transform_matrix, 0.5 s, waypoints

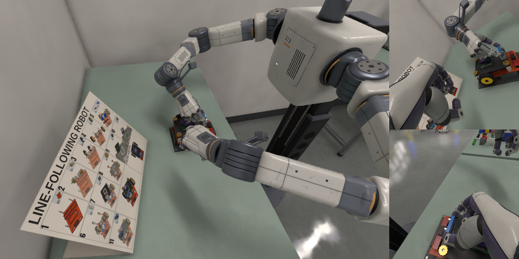R 445 6 113, -59 0 -81, 0 100 0, 24, tips 17 19 124, 15 71 125, 7 45 64, -10 42 57, -22 42 52. L 536 209 189, 13 -31 -94, -36 87 -34, 16, tips 17 -25 106, 17 -69 107, 6 -43 74, -10 -40 66, -21 -40 59. Base. Camera 646 549 657, -20 -65 -73, -97 25 4
right matrix: -0.808 -0.001 -0.590 0.445 0.002 1.000 -0.004 0.006 0.590 -0.004 -0.808 0.113; gripper: 0.024; thumb: 0.017 0.019 0.124; index: 0.015 0.071 0.125; middle: 0.007 0.045 0.064; ring: -0.010 0.042 0.057; little: -0.022 0.042 0.052
left matrix: -0.925 -0.356 0.133 0.536 -0.380 0.871 -0.312 0.209 -0.005 -0.339 -0.941 0.189; gripper: 0.016; thumb: 0.017 -0.025 0.106; index: 0.017 -0.069 0.107; middle: 0.006 -0.043 0.074; ring: -0.010 -0.040 0.066; little: -0.021 -0.040 0.059
base: 0.000 0.000 0.000

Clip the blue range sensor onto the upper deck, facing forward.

right matrix: -0.807 0.000 -0.590 0.444 0.007 1.000 -0.009 0.006 0.590 -0.011 -0.807 0.108; gripper: 0.009; thumb: 0.020 0.063 0.106; index: 0.022 0.029 0.105; middle: 0.007 0.045 0.063; ring: -0.010 0.043 0.057; little: -0.022 0.042 0.051
left matrix: -0.926 -0.355 0.131 0.537 -0.379 0.872 -0.311 0.209 -0.004 -0.337 -0.941 0.188; little: -0.021 -0.039 0.059
